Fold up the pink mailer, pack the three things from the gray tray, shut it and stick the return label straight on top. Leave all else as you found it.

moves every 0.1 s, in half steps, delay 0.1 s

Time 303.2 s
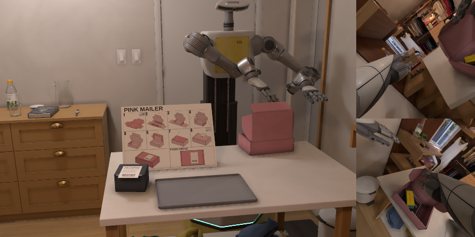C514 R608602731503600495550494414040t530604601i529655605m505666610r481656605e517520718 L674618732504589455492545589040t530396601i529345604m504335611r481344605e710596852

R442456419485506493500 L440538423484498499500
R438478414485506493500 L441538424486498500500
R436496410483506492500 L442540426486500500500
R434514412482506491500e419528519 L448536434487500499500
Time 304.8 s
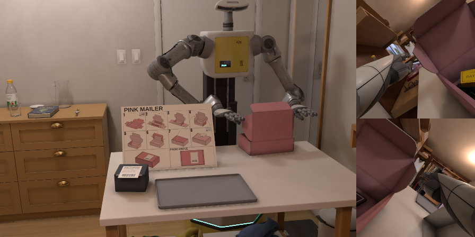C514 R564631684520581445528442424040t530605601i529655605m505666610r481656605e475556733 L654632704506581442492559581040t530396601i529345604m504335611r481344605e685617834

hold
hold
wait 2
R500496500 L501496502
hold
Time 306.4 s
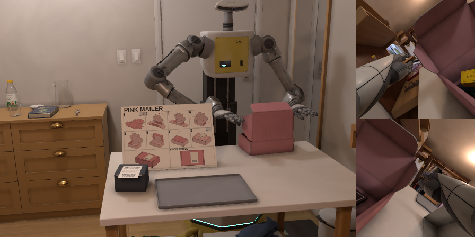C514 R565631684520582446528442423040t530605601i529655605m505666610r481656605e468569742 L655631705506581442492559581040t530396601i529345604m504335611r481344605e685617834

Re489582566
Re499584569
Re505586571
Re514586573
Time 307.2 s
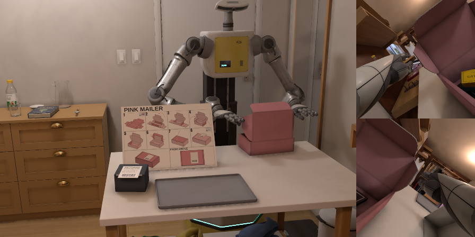C514 R565631684520582446528442423040t530605601i529655605m505666610r481656605e471606774 L655631704506581442492559581040t530396601i529345604m504335611r481344605e685617834

Re558572574
Re565566570 L498498501
R517498508497502499500e562550547 L481498501e493502490
R537498516 L458500499e479510483
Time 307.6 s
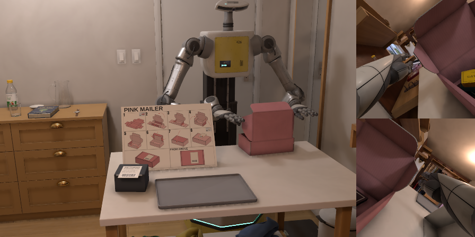C514 R565631684520582446528442423040t530605601i529655605m505666610r481656605e479616785 L654631704506581442492559581040t530396601i529345604m504335611r481344605e685617834

R550500519 L447498497e469514480
R547498519 L449500496e468514481
R540498516t500499501 L456498496t500499499
R535498515 L463498499
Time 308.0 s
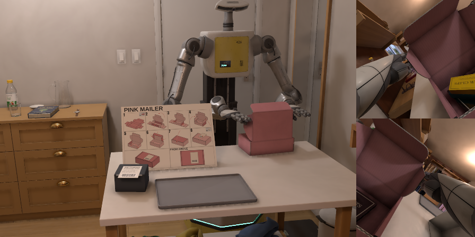C514 R574631687520581445527441424040t530604601i529655605m505666610r481656605e489621788 L644632703506581442492559581040t530396601i529345604m504335611r481344605e680620831

R522504521 L471502510t500499500
R508508529t500500499 L481508525
R498514540t500501499i501501499 L484514537
R494518548 L486520546
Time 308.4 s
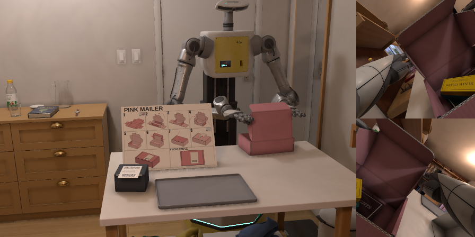C514 R577633692520581445526441424040t530604602i527656604m505666610r481656605e493623791 L640632706506581441491559580039t530395601i527344604m504335611r481344605e675622832

R492526552i503500499 L485526549e493506543
R491528550i504500500 L488530550i503501502e496504544
R490532546501494502500i504499500 L490532546501506497500
R489534541501490502500i505497503 L493536543503510498500i504502503
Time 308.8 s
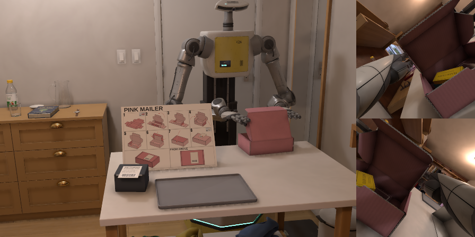C514 R575638701520581445526441424041t530605601i527658601m505666610r481656605e491625801 L637638716505581441491559580040t530395601i527343603m504335611r481344605e673623841

R490528531503486501500t500499500i505497503 L497528531504514499500i505502502
R492516517506482501500i505497503 L501516519506516501500t500500501i505503503
R495508506508482502500t500500499i505497503 L501508509507518503500
R495506503508482502500t500499501i506497504 L502506506508518504500t500501501i506500500
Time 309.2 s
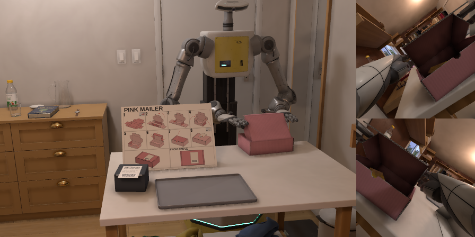C514 R573642706526582449532443425041t530604601i527656602m505666610r481656605e485624806 L637642721499582443497557582039t530396602i527346607m504335611r481344605e676622848

R496504505508482502500t500498502i506497504 L502506506509518503500t501497496i506500499
R495502506510482500500 L502504506509518503500i507500498
R495504503510482500500t500499502i506496505 L502500506509518503500t500501500i507500499
R495504503508482502500t500500501i506496505 L502500506509518503500t500501502i507500498
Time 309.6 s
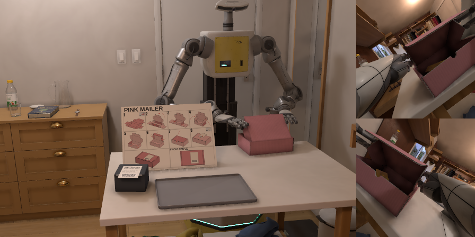C514 R572643707533584457540447425043t530602603i528656603m505666610r481656605e477619800 L638643722490584447504553585037t531394599i527346606m504335611r481344605e685617846

R496504505508482502500t501503497i506495505 L502500506507520503500i507501500
R495506506511482502500t501503497i506496504 L502502506507520503500i507501500
R495504503511480502500i505496504 L503502508508518502500i507499498
R495504503509480503500 L505502507509518503500i505498498
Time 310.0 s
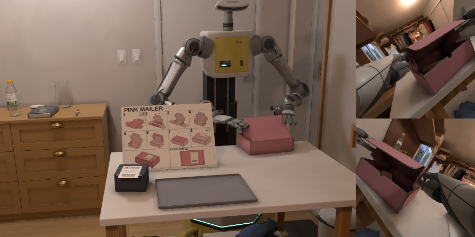C514 R571644708539586467548451427039t530604601i530654605m505666610r481656605e467611792 L638644723480587454513549586040t530396602i532345603m504335611r481344605e697609843

R495504503508482502500 L505504507508518504500i503498498
R495508506509484503500 L505506507508516502500i502499499
R493510505509484503500i503498502 L505508507507516500500i501501501
R492512506511484505500 L507510507508514502500t500499499i500502503
